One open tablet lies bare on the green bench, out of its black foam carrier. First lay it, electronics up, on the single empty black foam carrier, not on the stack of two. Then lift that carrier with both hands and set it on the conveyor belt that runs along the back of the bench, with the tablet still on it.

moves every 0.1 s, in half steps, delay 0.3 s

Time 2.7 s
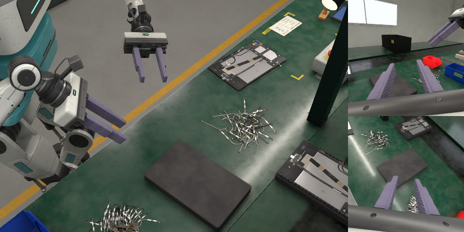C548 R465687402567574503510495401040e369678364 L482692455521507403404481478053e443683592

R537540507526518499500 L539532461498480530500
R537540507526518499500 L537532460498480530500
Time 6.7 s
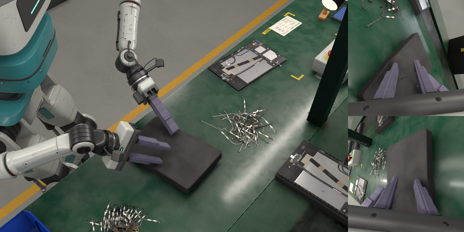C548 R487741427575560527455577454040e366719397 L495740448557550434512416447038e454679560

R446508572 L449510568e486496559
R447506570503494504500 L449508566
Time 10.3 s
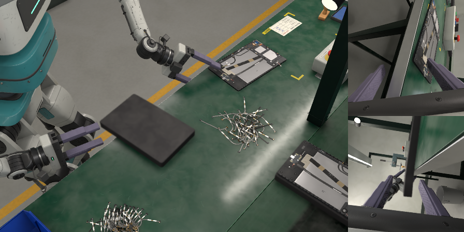C548 R437747450589499546501600501064e335697383 L529758527586551501551414500104e442690588

hold
hold
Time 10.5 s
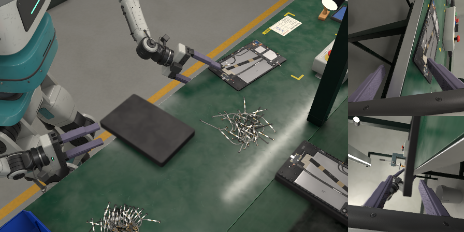C548 R437747450588500547500600500064e335697383 L529758527586551501551414501104e442690587

L506506501
L512512500
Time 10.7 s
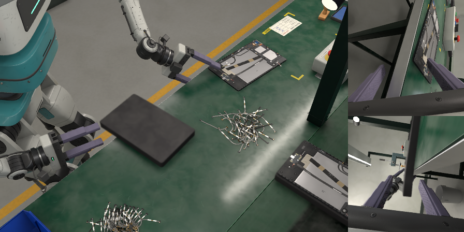C548 R437747450588500547500600500064e335697382 L529758527586551501551414500104e442690587

L518520498
L521524497
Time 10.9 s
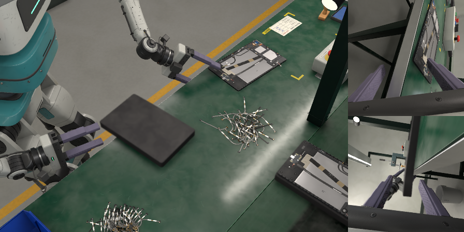C548 R437747450588500547500600500064e335697383 L529758527586551501551414500104e442690587

L516518500
L506512501
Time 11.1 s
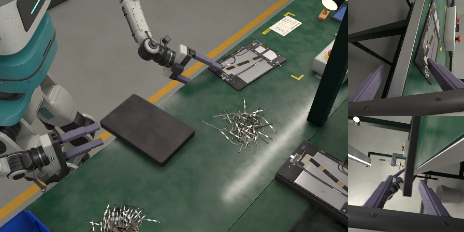C548 R437747450588500547500600500064e335697383 L531759527586551501551414500104e442690586

L495512509
L482512516
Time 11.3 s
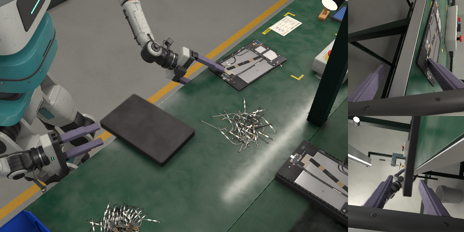C548 R437747450588500547500600500064e335697383 L533761527586551501551414501105e442692584

L468512528
L461512533
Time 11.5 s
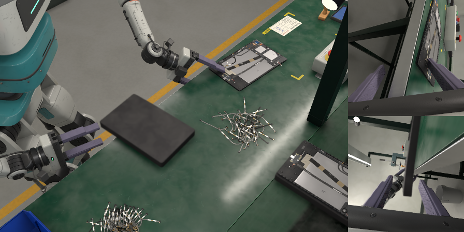C548 R437747450588500547500600500064e335697383 L534761527587550501550413500105e442692584

L459512535
L459512533
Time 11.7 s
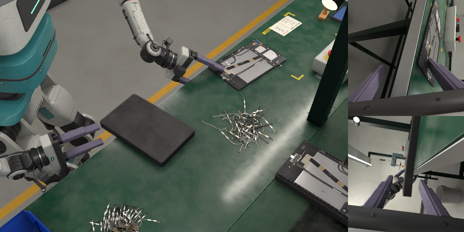C548 R437747450588500547500600500064e335697383 L532761529587550501550413500105e441692585

L457512533
L459512535
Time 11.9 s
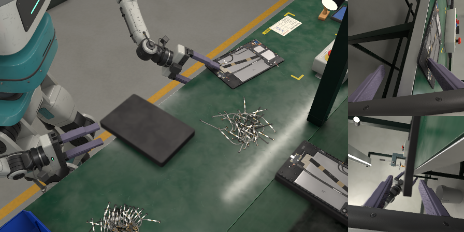C548 R437747450588500547500600500064e335697383 L528761532587550500550413500105e440692589

L464512532
L470510526500498500483e487496521
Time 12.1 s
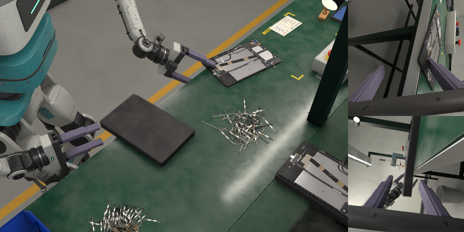C548 R437747450588500547500600500064e335697383 L525761535587550500550413500105e437692593

L486500514501498492500
L501486504500500484460
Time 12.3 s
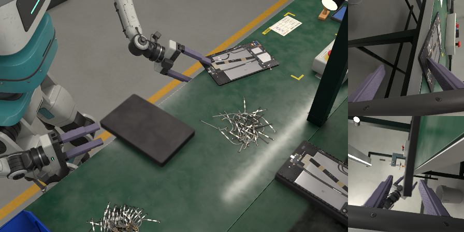C548 R437747450588500547500600500064e335697383 L521761539587549500549413500105e435691597

L514466498501500478460
L517462496501500476460
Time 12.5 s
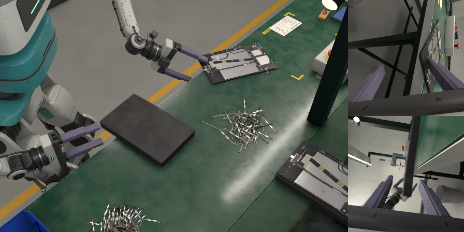C548 R437747450588500547500600500064e335697383 L519762541588547501547412501105e434691599

R500500500 L519466496500500472500
L519472496500500468487
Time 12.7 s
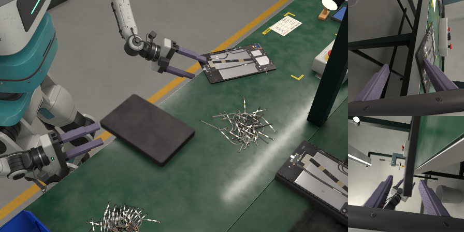C548 R437747450588500547500600500064e335697383 L520758541592540501540408500073e433692599

L516480498500500466500
L512490500500500466492
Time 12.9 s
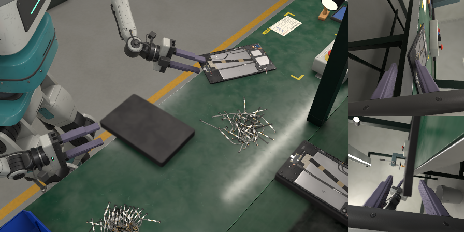C548 R437747450588500547500600500064e335697383 L522755541595532501532405500044e432693599

L508496499502500470500e502526466
L504498499501500480500
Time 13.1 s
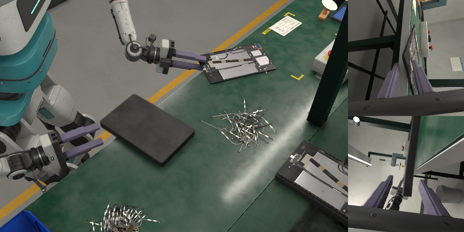C548 R437747450588500547500600500064e335697383 L524752540598519501519402500032e432696597

L502498498499500490500
hold
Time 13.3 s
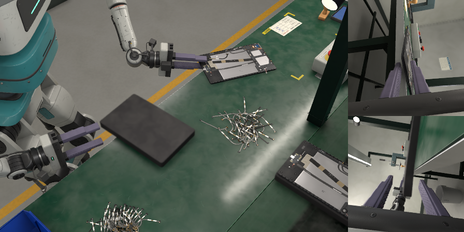C548 R437747450588500547500600500064e335697383 L525751540600507501507400500024e431699593

hold
L500500500502500500476
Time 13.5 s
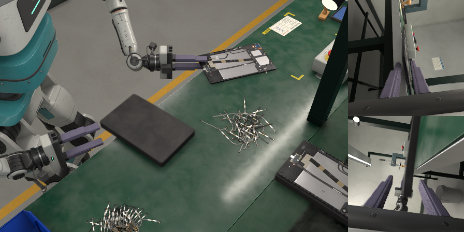C548 R437747450588500547500600500064e335697382 L526751540600501501501400500024e432701590

hold
L500500500500500500500
hold
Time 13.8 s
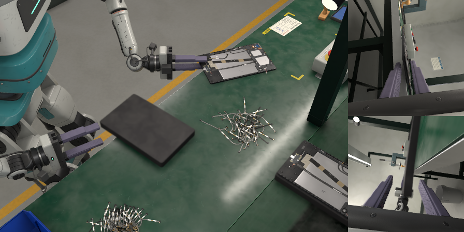C548 R437747450588500547500600500064e335697382 L526751540600500501500400500024e432702590

hold
hold
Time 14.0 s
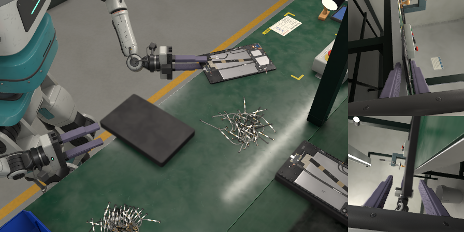C548 R437747450588500547500600500064e335697382 L526751540600500501500400500016e432702590

hold
hold
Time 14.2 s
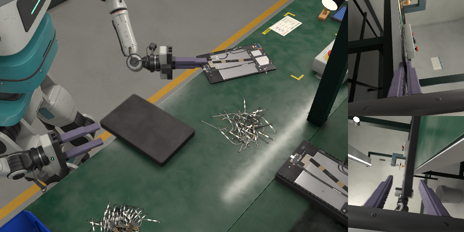C548 R437747450588500547500600500064e335697382 L526751540600500501500400500006e432702590

L498492500
L496482498
L495464495
L493452493
L482448482501506496500
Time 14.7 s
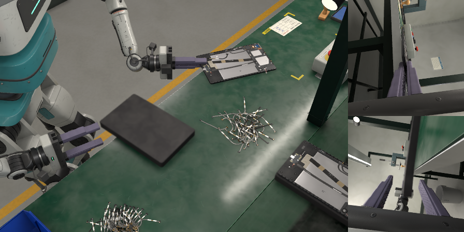C548 R437747450588500547500600500064e335697382 L525751540600500501500400500006e432701590

L470456470501514496500
L450470451499522496500
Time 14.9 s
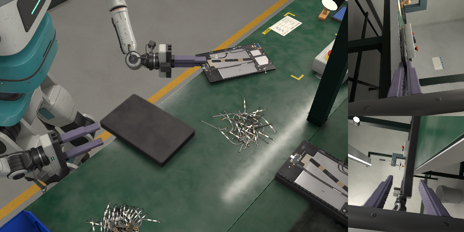C548 R437747450588500547500600500064e335697382 L524748539600502501502400500006e432700592

L437482438499528496500e494490517
L428488430501532496500e494492513
